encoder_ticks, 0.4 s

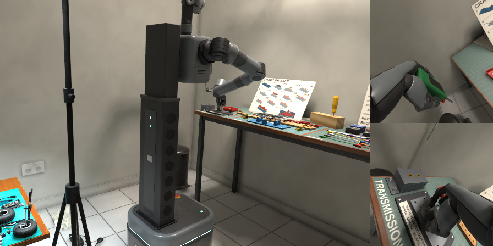R joints 68 27 -96 97 22 -52 84, 522 132 826, 7 4 -100, 85 51 8, 6, tips 17 29 107, 25 60 109, 6 44 67, -13 41 60. L joints 72 88 -70 79 -87 53 -166, 647 402 1071, 0 0 -100, -100 -8 0, 36, tips 16 -18 123, 26 -70 124, 6 -70 125, -16 -87 121. Torso joints 663. Base. Camera -980 -1182 1135, 65 73 -21, 75 -66 5
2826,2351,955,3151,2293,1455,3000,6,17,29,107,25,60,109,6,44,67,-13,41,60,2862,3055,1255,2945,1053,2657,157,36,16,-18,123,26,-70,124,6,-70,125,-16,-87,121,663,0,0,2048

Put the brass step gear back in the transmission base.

2872,2384,981,3212,2351,1419,2987,12,17,27,107,26,66,108,6,44,73,-13,40,65,2864,3056,1256,2946,1053,2660,157,21,22,-55,111,24,-46,116,6,-55,119,-16,-87,121,662,0,0,2048
